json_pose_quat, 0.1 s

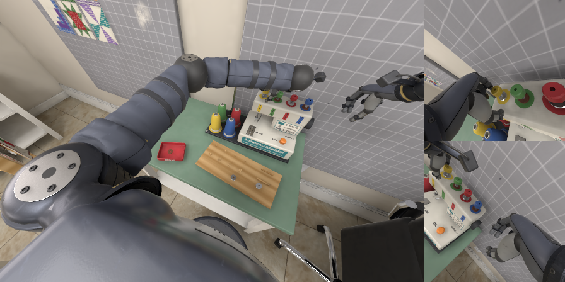R 666 -180 287, -1 0 -100, 91 40 -1, 28, tips 15 25 125, 24 68 125, 6 68 125, -10 40 66, -21 39 60. L 693 116 237, 19 18 -97, -72 -64 -26, 30, tips 15 -16 124, 14 -79 125, 6 -43 74, -10 -40 66, -21 -39 59. Base. Head 32 54. Camera 112 39 626, 50 30 -81, 52 -85 0
{"right": {"position": [0.666, -0.180, 0.287], "rotation": [0.001, -0.546, -0.838, 0.003], "gripper": 0.028, "thumb": [0.015, 0.025, 0.125], "index": [0.024, 0.068, 0.125], "middle": [0.006, 0.068, 0.125], "ring": [-0.010, 0.040, 0.066], "little": [-0.021, 0.039, 0.060]}, "left": {"position": [0.693, 0.116, 0.237], "rotation": [0.119, -0.905, 0.405, -0.050], "gripper": 0.030, "thumb": [0.015, -0.016, 0.124], "index": [0.014, -0.079, 0.125], "middle": [0.006, -0.043, 0.074], "ring": [-0.010, -0.040, 0.066], "little": [-0.021, -0.039, 0.059]}, "base": [0.000, 0.000, 0.000], "head": [0.550, 0.951]}

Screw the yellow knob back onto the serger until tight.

{"right": {"position": [0.666, -0.181, 0.287], "thumb": [0.015, 0.024, 0.125], "ring": [-0.010, 0.040, 0.065]}, "left": {"position": [0.703, 0.103, 0.237], "rotation": [0.119, -0.905, 0.404, -0.051], "index": [0.015, -0.078, 0.125], "little": [-0.021, -0.039, 0.060]}, "head": [0.548, 0.950]}
